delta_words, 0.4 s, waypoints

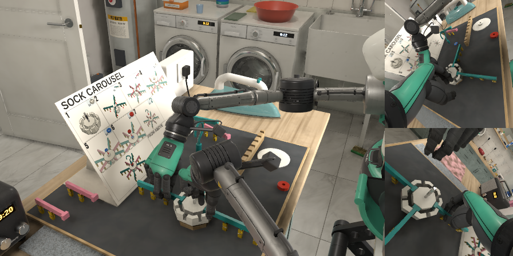R -63 592 664, -7 100 3, -43 0 -90, 2, tips 16 39 124, 24 56 125, 6 55 125, -10 42 56, -22 42 51. L 31 516 537, -1 100 0, 17 0 -99, 25, tips 15 -27 124, 24 -66 126, 7 -67 125, -10 -40 66, -21 -39 60. Base. Camera 648, 0 52 86, 100 0 0

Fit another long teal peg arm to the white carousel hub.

R right 1 away 2 tipaway 0 close 2t502524489i498489495m499487494r500500500l500500500 L right 0 open 1t500499500m500500500r500500499l500500500 B500500500
